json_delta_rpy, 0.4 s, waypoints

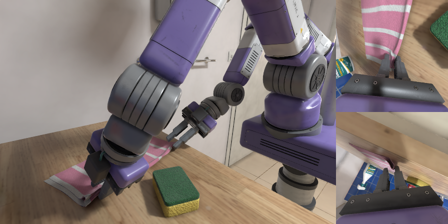R 206 435 939, 17 82 -54, -83 -18 -54, 18. L 154 657 933, 52 12 -84, -83 -16 -54, 18. Camera -154 749 1178, 74 -60 -31, -63 -78 1

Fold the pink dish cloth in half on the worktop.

{"right": {"position": {"x": -7.5, "y": -27.9, "z": 78.1}, "rotation": {"roll": -11.2, "pitch": 6.1, "yaw": 1.6}}, "left": {"position": {"x": -18.3, "y": -3.4, "z": 88.8}, "rotation": {"roll": -3.0, "pitch": 11.9, "yaw": -0.1}}}
